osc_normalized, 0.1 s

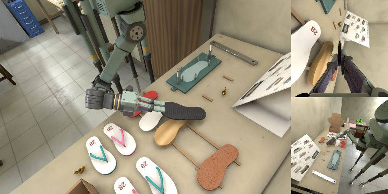R 606 -204 104, 67 67 -32, 23 23 95, 7. Base. Camera 917 -437 632, -57 33 -76, 66 74 -17

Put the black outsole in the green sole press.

[0.000, 0.000, 0.015, 0.032, 0.027, -0.014, 0.99, 0.000, 0.000, 0.000]
